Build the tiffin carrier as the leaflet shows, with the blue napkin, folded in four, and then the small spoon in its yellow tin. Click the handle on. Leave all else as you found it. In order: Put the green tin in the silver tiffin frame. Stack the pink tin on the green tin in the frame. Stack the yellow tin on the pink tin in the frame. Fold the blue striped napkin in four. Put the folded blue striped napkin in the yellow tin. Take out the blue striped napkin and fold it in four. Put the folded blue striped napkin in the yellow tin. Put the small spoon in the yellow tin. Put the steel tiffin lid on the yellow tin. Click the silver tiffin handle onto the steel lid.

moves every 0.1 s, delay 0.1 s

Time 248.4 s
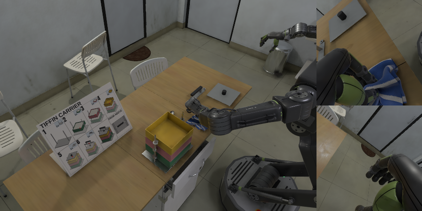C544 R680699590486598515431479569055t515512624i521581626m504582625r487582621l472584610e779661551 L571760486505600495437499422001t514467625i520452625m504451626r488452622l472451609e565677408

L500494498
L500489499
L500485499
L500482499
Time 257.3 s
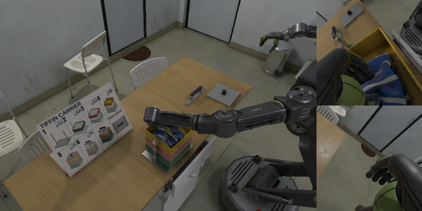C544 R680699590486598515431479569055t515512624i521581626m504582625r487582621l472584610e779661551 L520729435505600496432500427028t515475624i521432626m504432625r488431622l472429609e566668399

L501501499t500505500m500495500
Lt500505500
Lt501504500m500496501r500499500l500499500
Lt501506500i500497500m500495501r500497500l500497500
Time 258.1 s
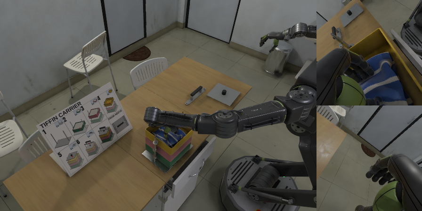C544 R680699590486598515431479569055t515512624i521581626m504582625r487582621l472584610e779661551 L520729436505600496432500427043t516484624i521426626m504425625r488425622l472424609e566668398

Li500497500
L501500500t500506500i500495500m499491500r500495500l500495500
Li500497500r500497500l500497500
L501501500t500508500i500495500m500491501r500494500l501496500
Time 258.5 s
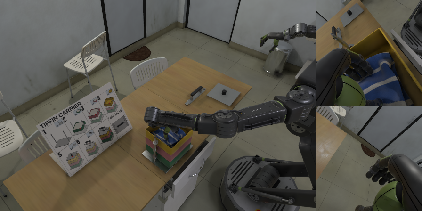C544 R680699590486598515431479569055t515512624i521581626m504582625r487582621l472584610e779661551 L520729436505600496432500427054t515488624i521421626m504417625r487421622l472419609e566668398

Lt499507500r500496500l500496500
L502501500l500497500
Lt500505500i500497500m500494501r500498500l500497500
L501500500t500505500i499496500m500493501r500497500
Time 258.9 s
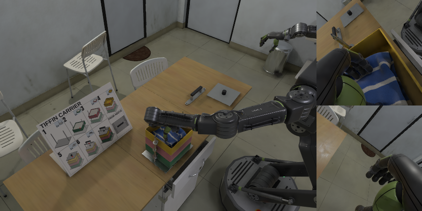C544 R680699590486598515431479569055t515512624i521581626m504582625r487582621l472584610e779661551 L520729436505600496432500427062t515493624i522418626m504414625r487417622l472415609e566668398

Lt500504500
L501501500t500501500l500499500
Lt500496501i500501500m500498500r500503500l500503500
L501501500t501487500i500505500m500503500r500504500
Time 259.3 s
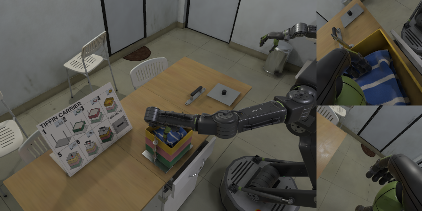C544 R680699590486598515431479569055t515512624i521581626m504582625r487582621l472584610e779661551 L520729436505600496432501427069t515496624i521415626m504410625r487415622l472414609e566668398

Lt501481499i500509499m500506499
Lt501481498i500509499m500507499
Lt500486498i500509499m500509499r500505500l500504500
Lt500495500m500507501r500508500l500507500
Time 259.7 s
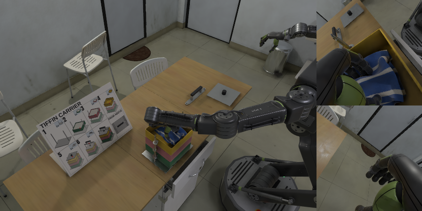C544 R680699590486598515431479569055t515512624i521581626m504582625r487582621l472584610e779661551 L520729436505600496432500427040t516476623i521425625m504417624r487419622l472417609e566668398

Li500504500m500506501r500509500l500509500
L501498500t500503501m500504501r500507500l500507500
L500492499m500504500r500505500l500505500
L500484499l500503500
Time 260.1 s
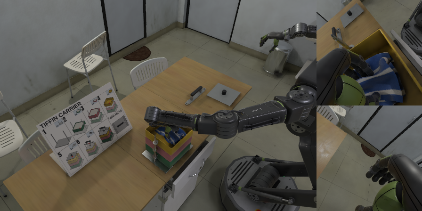C544 R680699590486598515431479569055t515512624i521581626m504582625r487582621l472584610e779661551 L520728436505600496432500427035t516476624i521429625m504423625r487429622l472427609e566667398

L501476500t500503500i500499500r500499500l500499500
L501470500t499505501i500496501r500495500l500495500
L501462501500498500500t499506501i500495501m500499501r500494500l500494500
L501459501500494500500l500495500
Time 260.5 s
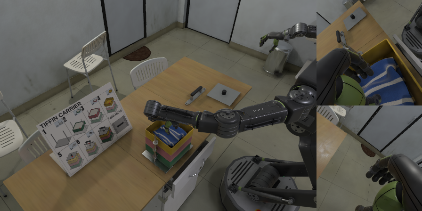C544 R679699590486598515431479569055t515512624i521581626m504582625r487582621l472584610e779661551 L520716436505600496433500426041t515481625i521425625m504424625r487425622l472423609e567663396

L501465503500488500500t500502500
L501475504500484500500
L501480505500482500500
L501481505500482500500
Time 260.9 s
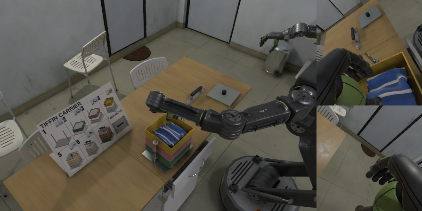C544 R680699590486598515431479569055t515512624i521581626m504582625r487582621l472584610e778661551 L520704438506600496450500413044t515483625i521424626m504423626r487424622l472421609e569660389

L501482505500483500500
L501484504500485500500e506493488
L500486503500488500500
L501490502501492500500
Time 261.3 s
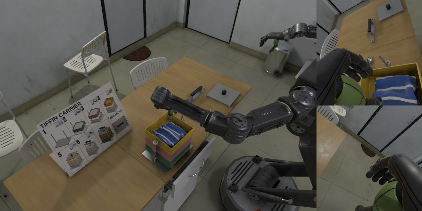C544 R680699590486598515431479569055t515512624i521581626m504582625r487582621l472584610e778661551 L520697440506600497471499404044t515483625i521424626m504423626r487424622l472421609e571658384

L501495501501496500500
hold
hold
L501503506499497500500t500499500i500501500m500501500l500501500
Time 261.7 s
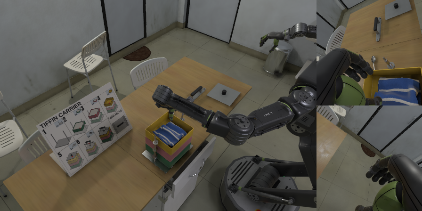C544 R680699590486598515431479569055t515512624i521581626m504582625r487582621l472584610e778661551 L520696440506600499474500403044t515483625i521424626m504423626r487424622l472421609e572658383

L502507514499492500500
L503510521500488500500
L503512525500485501500
L503514528500483501500
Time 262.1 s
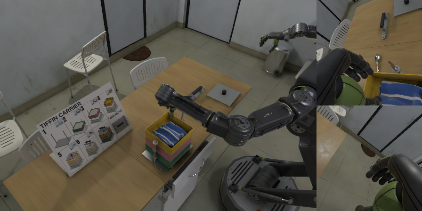C544 R680699590486598515431479569055t515512624i521581626m504582625r487582621l472584610e778661551 L521701449506600499490499400043t515482625i521425626m504424626r487424622l472422609e572659382

L503515529500482501500
L503514530500482502500
L503514530500483502500
L503515530500483501500
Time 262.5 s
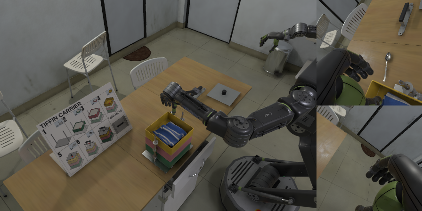C544 R680699590486598515431479569055t515512624i521581626m504582625r487582621l472584610e778661551 L522707461505600499516499401042t515482625i521425626m504424626r487424622l472422609e572660383

L503517530500482501500
L503521530500482501500
L503525529500482501500
L503528529500482501500
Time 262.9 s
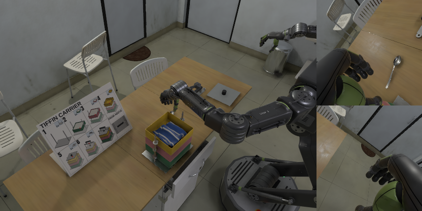C544 R680699590486598515431479569055t515512624i521581626m504582625r487582621l472584610e778661551 L523717474504600500542498409042t515482625i521425626m504424626r487424622l472422609e569661388

L503530529499482502500e491501524
L504531529499482502500e491499527
L503530530500482501500
L503531529500482501500
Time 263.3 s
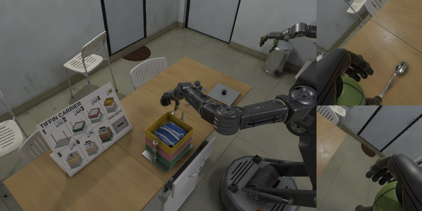C544 R680699590486598515431479569055t515512624i521581626m504582625r487582621l472584610e778661551 L524730487503600500564498423042t515482625i521425626m504424626r487424622l472422609e565661400

L502532529500482501500
L502530528500483502500
L503528526500484502500
L502521520500487501500
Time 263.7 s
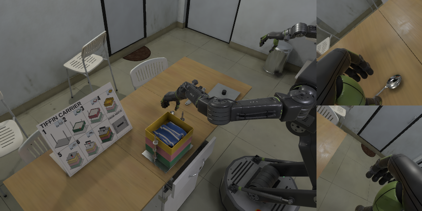C544 R680699590486598515431480569055t515512624i521581626m504582625r487582621l472584610e779661551 L525743500501600500581499441042t515482625i521425626m504424626r487424622l472422609e563667416

L501515513500491500500
L501507506500495501500
hold
hold
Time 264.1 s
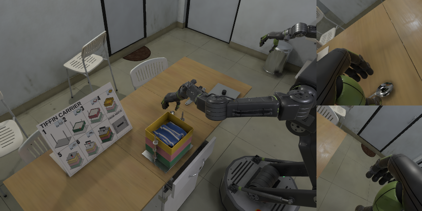C544 R680699590486598515431479569055t515512624i521581626m504582625r487582621l472584610e779661550 L525748504500600500586500448042t515482625i521425626m504424626r487424622l472422609e563670422

L500498499
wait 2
L500499499
L499499499
hold
